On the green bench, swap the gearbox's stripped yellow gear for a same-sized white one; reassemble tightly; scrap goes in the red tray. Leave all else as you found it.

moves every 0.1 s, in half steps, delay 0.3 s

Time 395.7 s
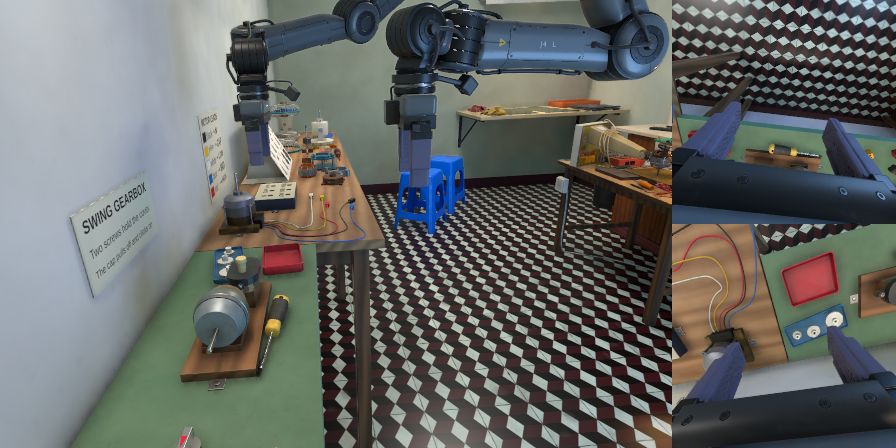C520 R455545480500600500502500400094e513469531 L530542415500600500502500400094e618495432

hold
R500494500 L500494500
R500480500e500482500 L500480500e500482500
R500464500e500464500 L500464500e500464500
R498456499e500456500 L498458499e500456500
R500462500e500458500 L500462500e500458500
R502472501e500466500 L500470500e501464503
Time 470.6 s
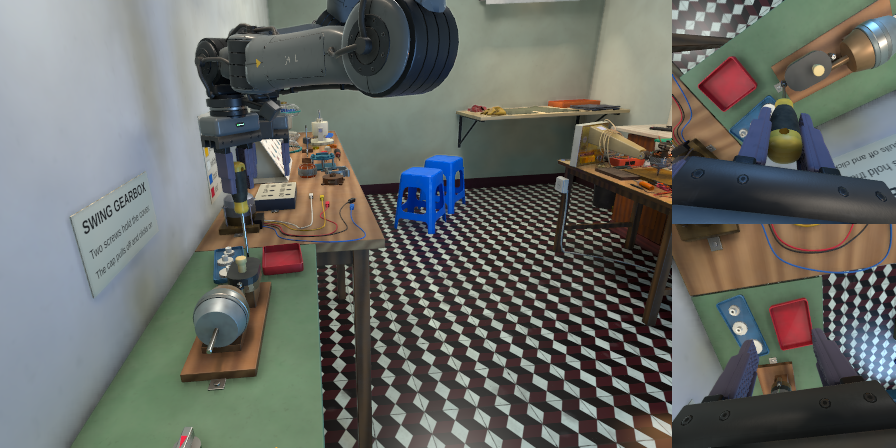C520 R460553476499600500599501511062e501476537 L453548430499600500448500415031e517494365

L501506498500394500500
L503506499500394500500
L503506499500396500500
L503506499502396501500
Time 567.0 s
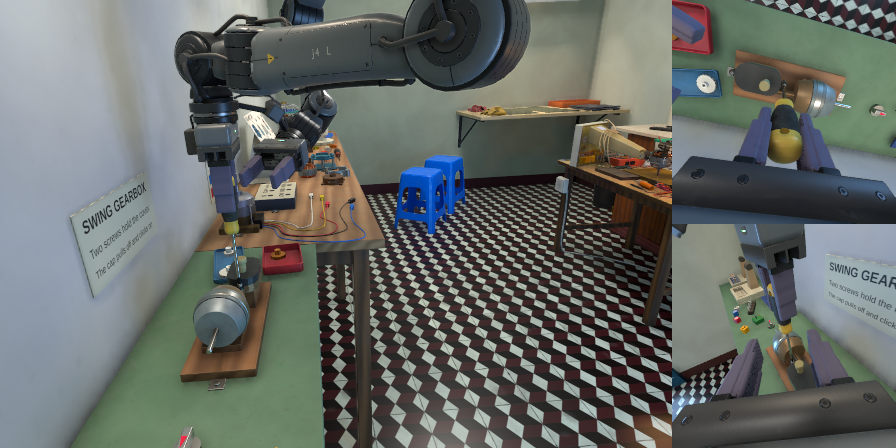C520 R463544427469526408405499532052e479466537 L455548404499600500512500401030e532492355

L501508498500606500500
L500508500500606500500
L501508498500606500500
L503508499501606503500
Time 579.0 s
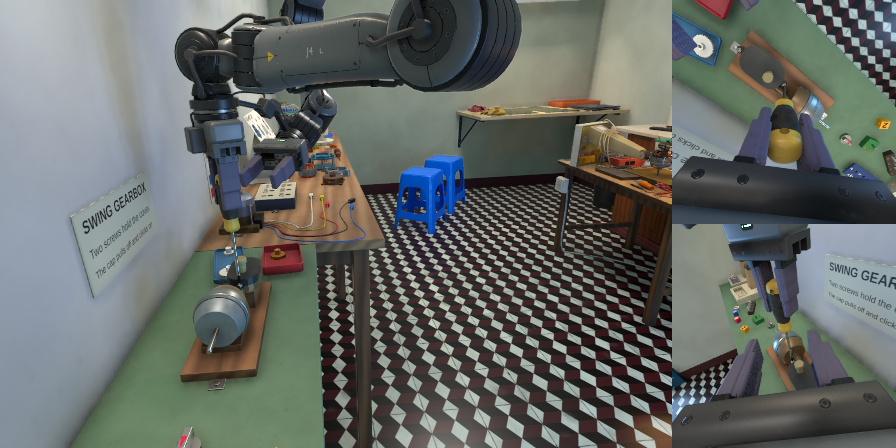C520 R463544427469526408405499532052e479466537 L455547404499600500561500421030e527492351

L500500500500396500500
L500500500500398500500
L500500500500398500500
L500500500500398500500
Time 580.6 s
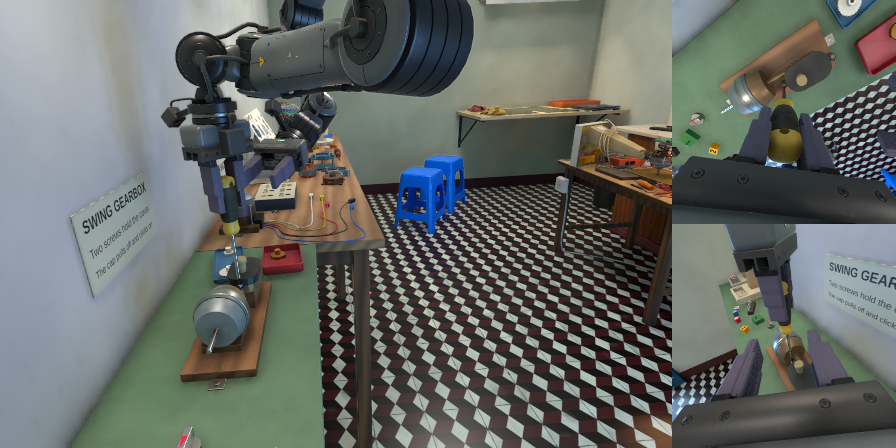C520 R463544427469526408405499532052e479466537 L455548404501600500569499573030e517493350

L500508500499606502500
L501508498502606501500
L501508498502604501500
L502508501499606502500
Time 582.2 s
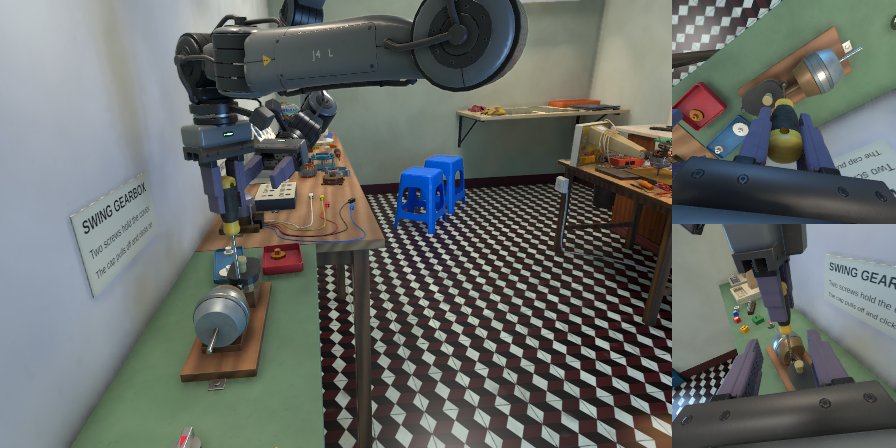C520 R463544427469526408405499532052e479466537 L455548404500600500430500428030e534492359

L501508498500606500500
L503508499500598500500
L501508498500562500500
hold
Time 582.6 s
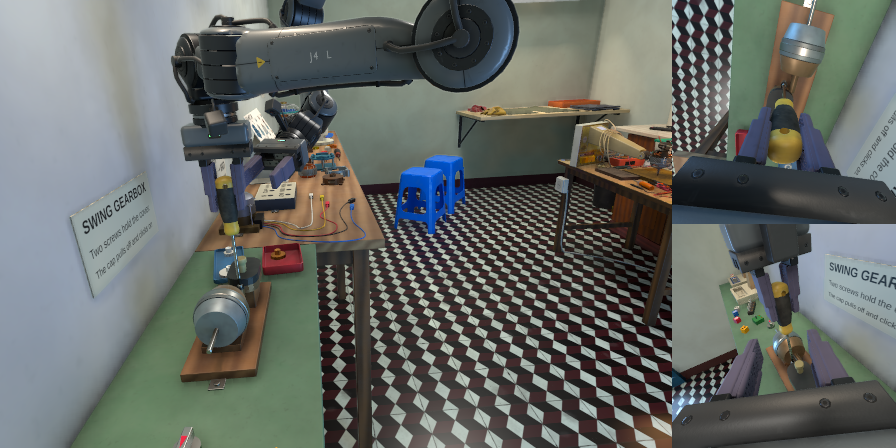C520 R463544427469526408405499532052e479466537 L455548404500600501400500499030e534493365

hold
hold
L503496499
L503488499499494502500
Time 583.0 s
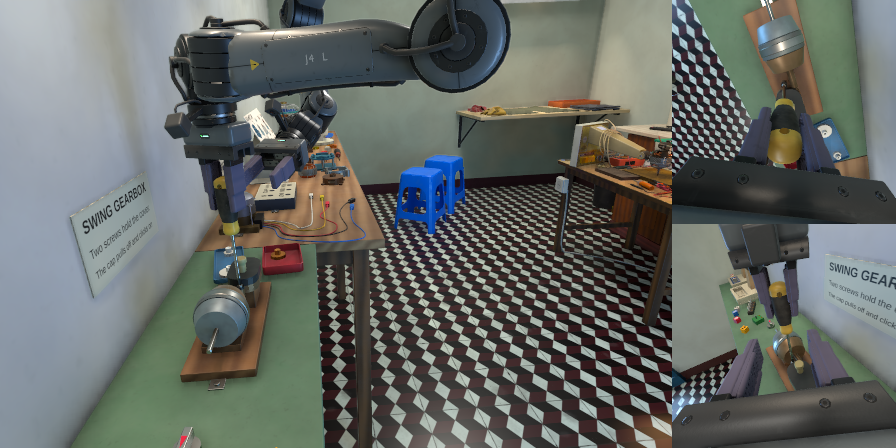C520 R463544427469526408405499532052e479466537 L455548404501600501410501544030e533493368

L501488498500458500500
L498496499500418500500
L500500500500400500500
L500500500500398500500
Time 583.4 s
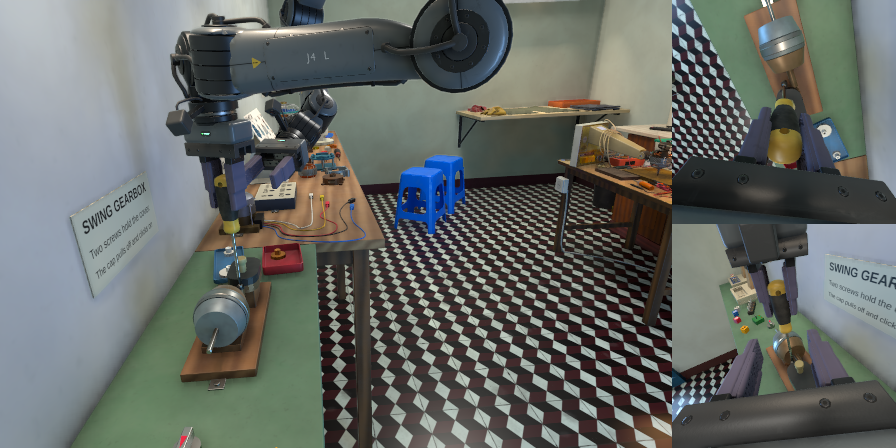C520 R463544427469526408405499532052e479466537 L456547404500600500409500542030e534493368

L500502500500396500500
L497502501499396502500
L498500499499398502500
L500500500502404501500
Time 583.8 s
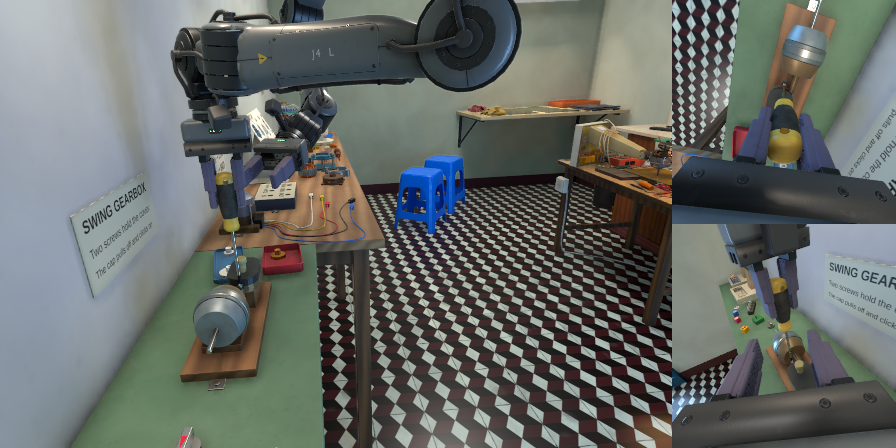C520 R463543427469526408405499532052e479466537 L456547404500600501404501474030e535493364

L502506501502440501500
L502512501500480500500
L500510500
L500508500500508500500
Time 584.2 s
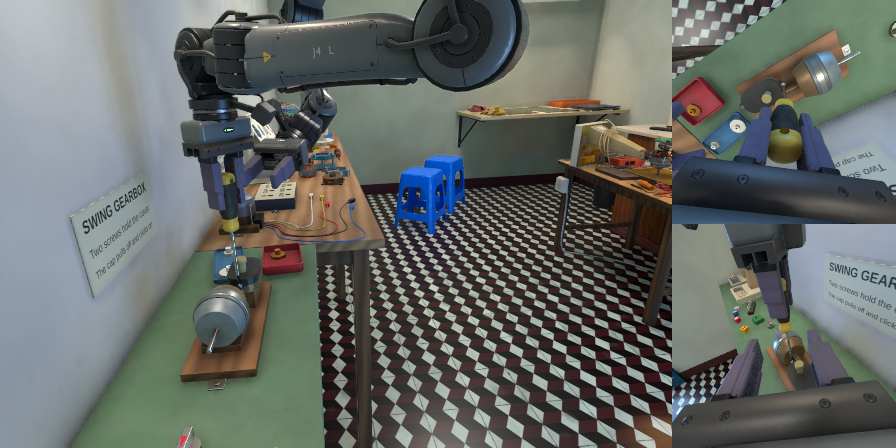C520 R463543427469526408405499532052e479466537 L455547404499600500450500414030e534492358

L500508500500540500500
L500508500500576500500
L502508501500592500500
L503508499500596500500
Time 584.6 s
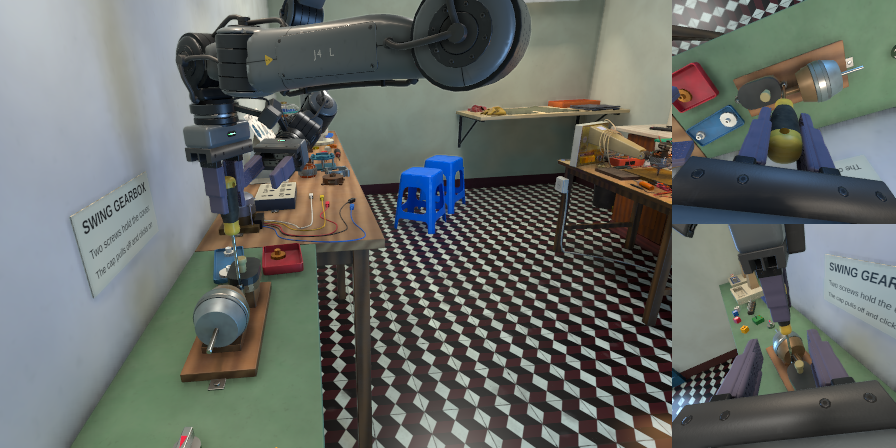C520 R463544427469526408405499532052e479466537 L455548404499600500457500410030e534492358

L503508499502598501500
L501508498500596500500
L502508501500596500500
L501508498500598500500
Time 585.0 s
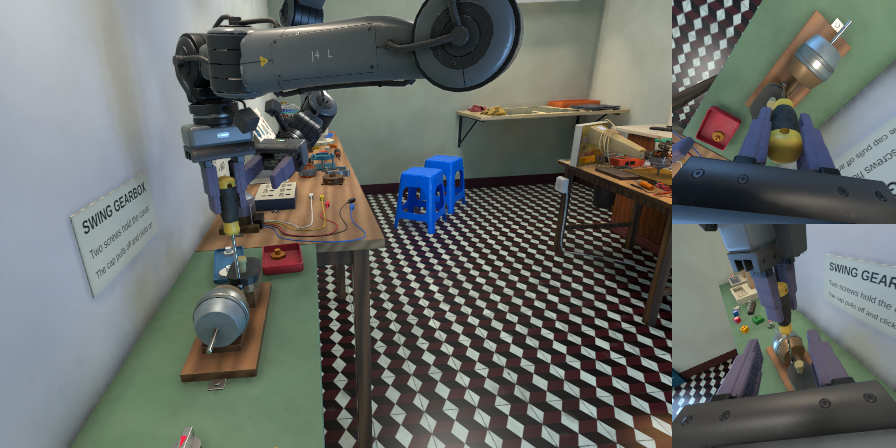C520 R463544427469526408405499532052e479466537 L455548404500600500412500453030e534493361

L503508499502600501500
L501508498500598500500
L503508499499600502500
L503508499499592502500
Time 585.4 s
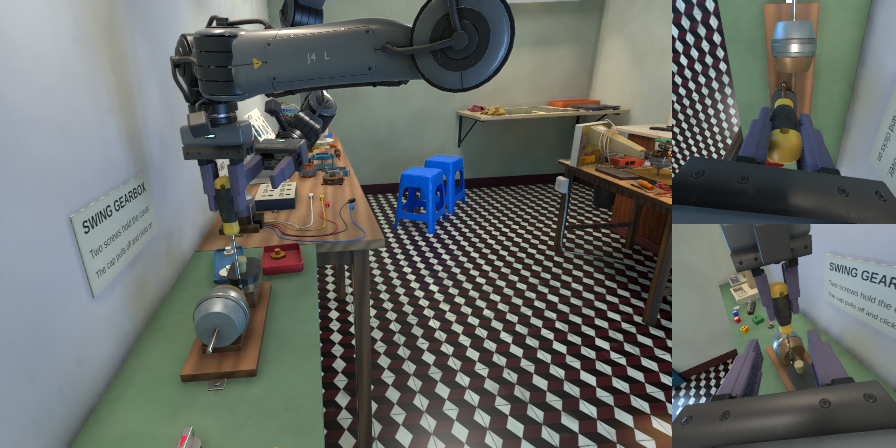C520 R463544427469526408405499532052e479466537 L455548404501600500401500513030e534493366

L501508498500560500500
L501508498500526500500
hold
hold
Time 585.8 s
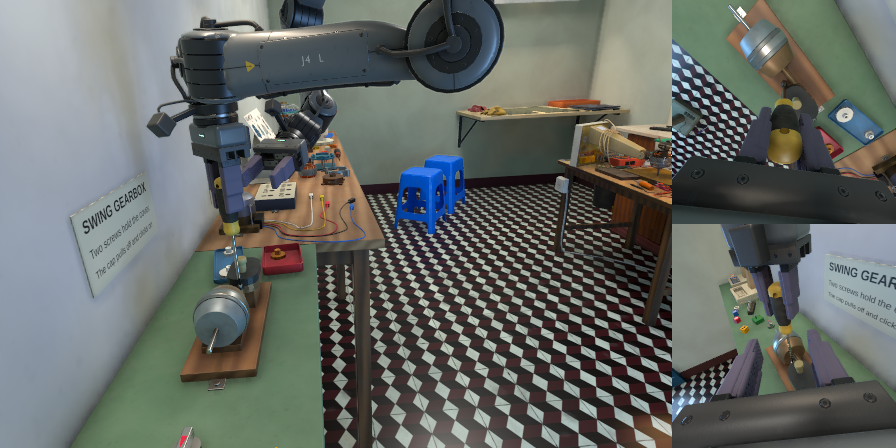C520 R463544427469526408405499532052e479466537 L455548404501600500433500574030e532493371

L501504498500504500500
L501500498500502500500
L501490498
L500480500500500500500
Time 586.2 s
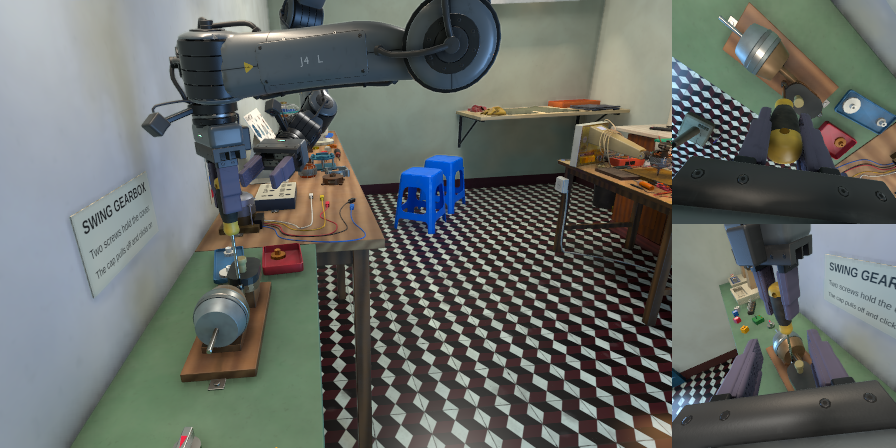C520 R463544427469526408405499532052e479466537 L455548404501600500445500584030e532493372

L500468500500486500500e508492537
L501464503500470500500e512492539
L502476501498464499500e510496515
L501480498498462499500
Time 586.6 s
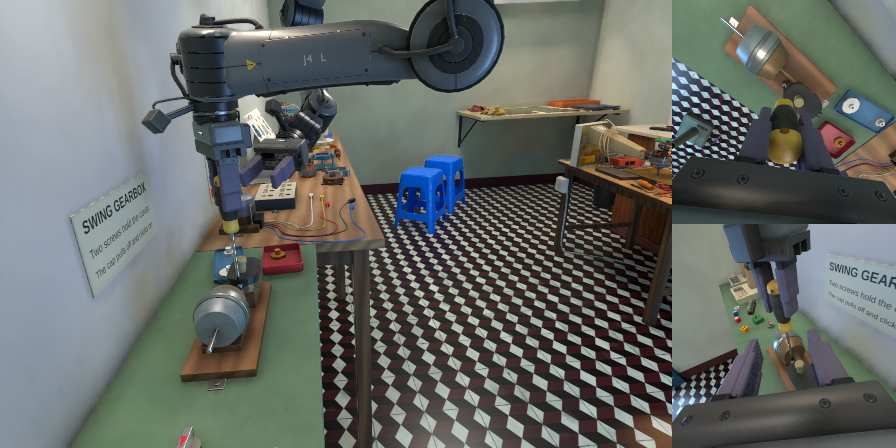C520 R463543427469526408405499532052e479466537 L455546403500600501444500583030e533493372

L500482500500462500500
L499488502500462500500
L499492502500462500500
L500496500500464500500
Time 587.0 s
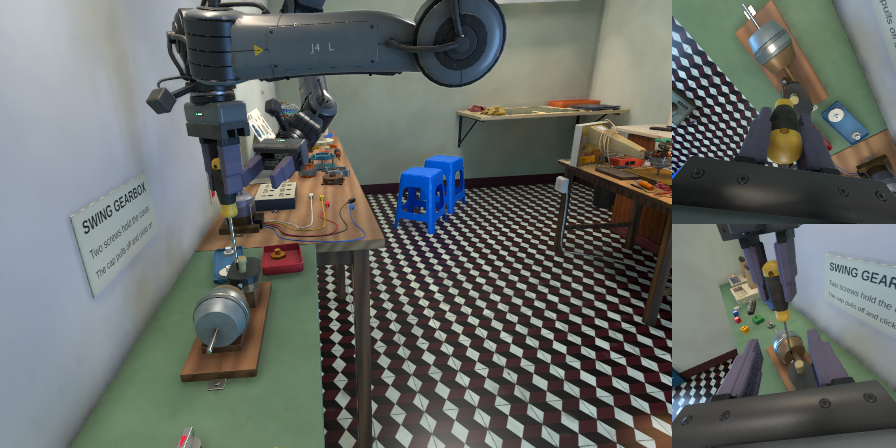C520 R463543427469526408405499532052e479466537 L456540404500600500423500564030e535491378

L501498498500470500500
L500500500500476500500
L499500502500486500500
hold
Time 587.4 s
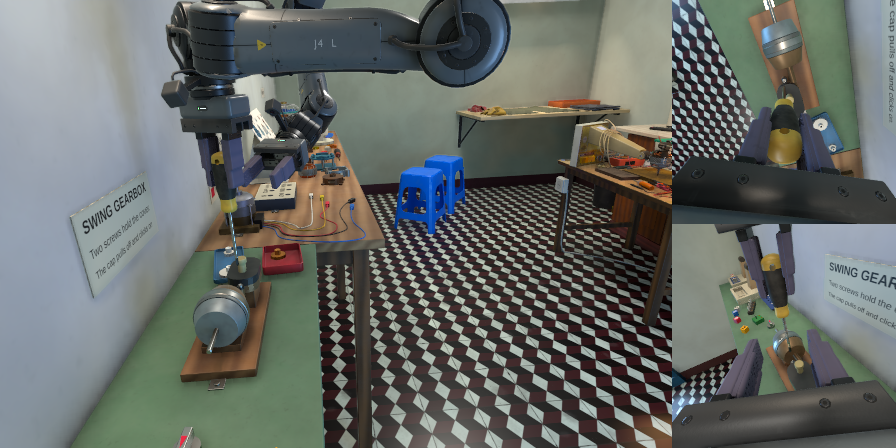C520 R463544427469526408405499532052e479466537 L456539404500600501408500540030e536491377

hold
R495500488495500501500
R490502473489500503500
R484504452483500506500
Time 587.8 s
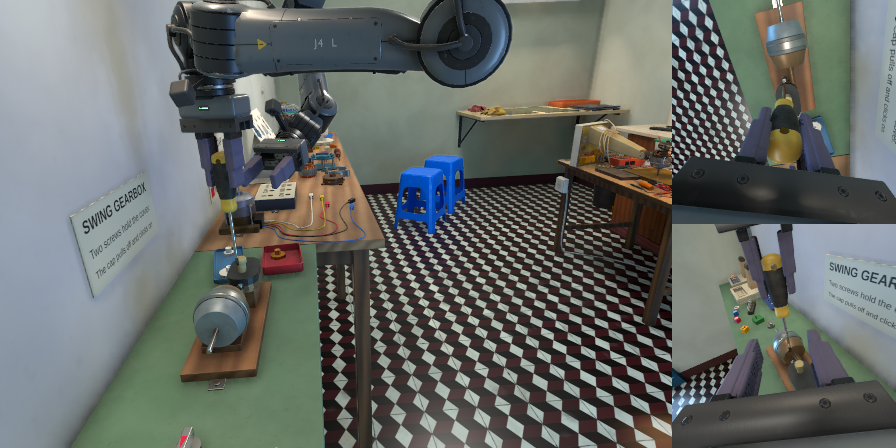C520 R463544427469526408405499532052e479466537 L455539404500600501405500532030e536491376

R482504436477500508500
R478504430480500507500
R477504431486500504500
R479504441494500503500
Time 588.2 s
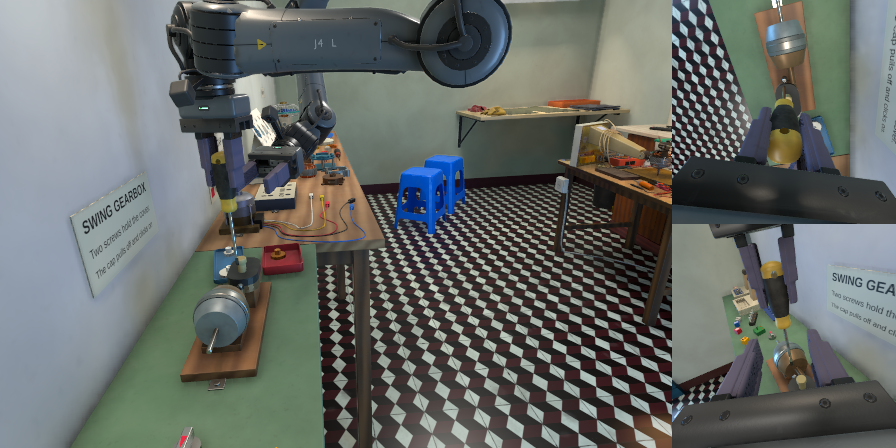C520 R460544420469515406405499531052e480471532 L455539404500600501405500532030e536491376

R483504453
R489502471 L500500500
R496502484
hold
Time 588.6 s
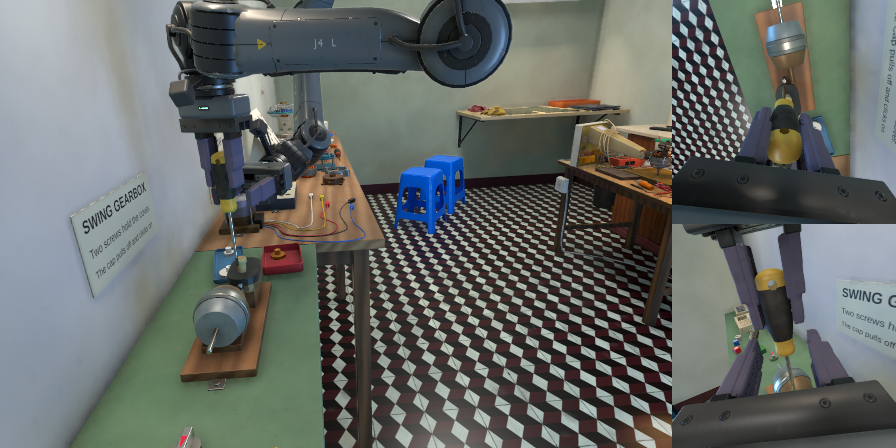C520 R456545405469505405405499531052e481479518 L455539404500600500405500532030e536491376

hold
R500500500500502500460
R500500500500500500460
R500500500500500500460
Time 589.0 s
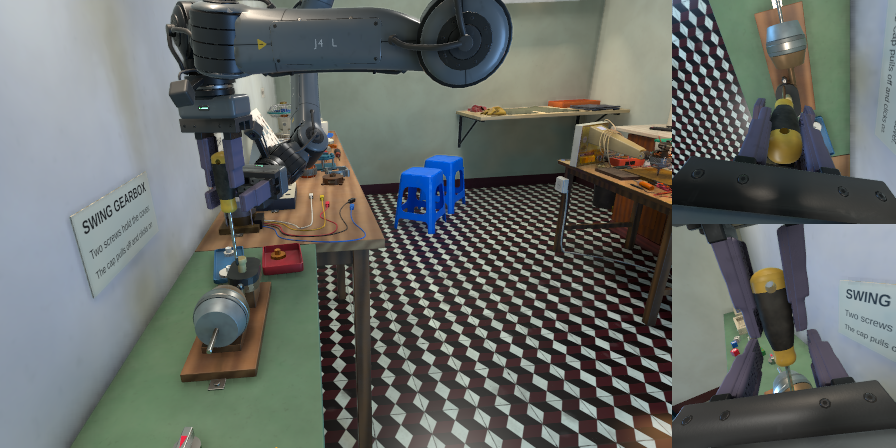C520 R455545402469506405405499531052e481480514 L455539404500600501405500532030e536491376

hold
R500500500500500500460
R500500500500500500465
hold
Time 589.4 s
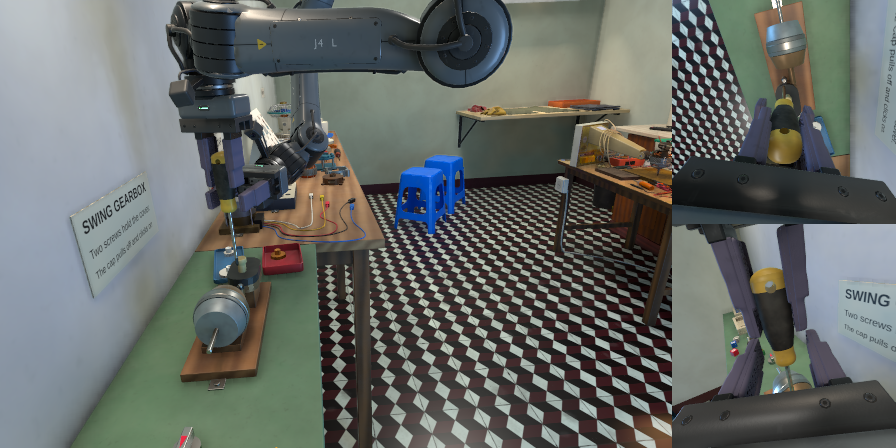C520 R455545402468506405405499532049e481481514 L455539404500600501405500532030e536491376

hold
R500500500
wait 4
B499500503
B496501512
B493503524
B489504537
